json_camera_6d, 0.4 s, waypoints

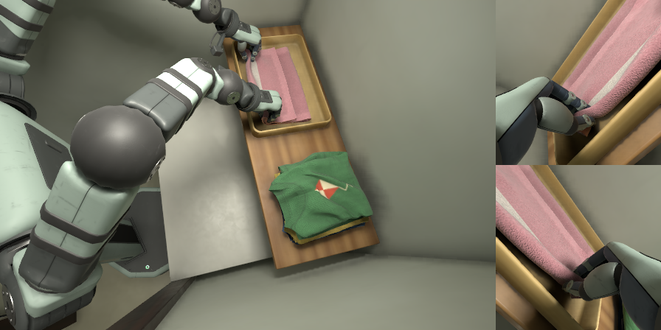R 52 -147 661, 4 28 96, 96 -28 4, 5, tips 11 26 105, 14 43 106, 4 45 105, -11 39 103. L 8 -327 720, 4 29 96, -98 19 -2, 4, tips 13 -26 106, 19 -43 106, 4 -43 106, -11 -39 102. Base. Camera 965, 10 -32 -94
{"right": {"position": [0.052, -0.147, 0.661], "rotation": [-0.277, -0.919, 0.282, 0.960, -0.277, 0.042], "gripper": 0.005, "thumb": [0.011, 0.026, 0.105], "index": [0.014, 0.043, 0.106], "middle": [0.004, 0.045, 0.105], "ring": [-0.011, 0.039, 0.103]}, "left": {"position": [0.008, -0.327, 0.720], "rotation": [0.183, 0.940, -0.287, -0.982, 0.186, -0.016], "gripper": 0.004, "thumb": [0.013, -0.026, 0.106], "index": [0.019, -0.043, 0.106], "middle": [0.004, -0.043, 0.106], "ring": [-0.011, -0.039, 0.102]}, "base": [0.000, 0.000, 0.000]}

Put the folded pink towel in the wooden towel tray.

{"right": {"position": [0.057, -0.146, 0.667], "rotation": [-0.278, -0.918, 0.282, 0.960, -0.274, 0.052], "gripper": 0.000, "thumb": [0.015, 0.052, 0.096], "index": [0.016, 0.030, 0.100], "middle": [0.004, 0.039, 0.102], "ring": [-0.011, 0.038, 0.102]}, "left": {"position": [0.015, -0.327, 0.726], "rotation": [0.183, 0.939, -0.292, -0.983, 0.184, -0.024], "gripper": 0.000, "thumb": [0.015, -0.053, 0.096], "index": [0.016, -0.030, 0.100], "middle": [0.004, -0.035, 0.102], "ring": [-0.011, -0.038, 0.102]}, "base": [0.000, 0.000, 0.000]}
